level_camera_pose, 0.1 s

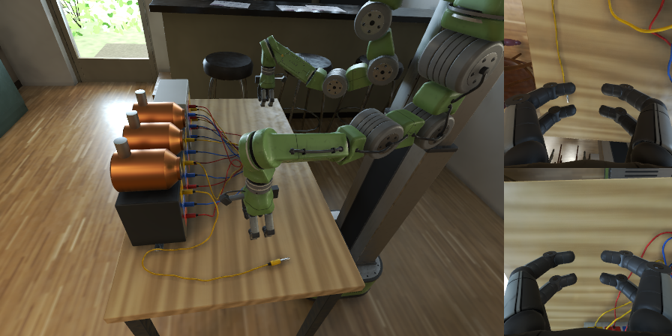R 96 572 1120, 0 100 0, 15 0 -99, 34, tips 19 -25 131, 18 25 131, -18 25 131, -18 -25 131. L 45 562 413, 3 100 1, -23 0 97, 33, tips 18 25 131, 18 -25 131, -18 -25 131, -18 25 131. Base. Camera 672, 4 66 75, 100 -6 0
R524643530500600500515500401034t500500500i500500500m500500500r500500500 L511641353503600501477500597033t500500500i500500500m500500500r500500500 B500500500

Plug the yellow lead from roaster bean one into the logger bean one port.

Rt499499500m500501500r500499500 L515647346503600501468500595033
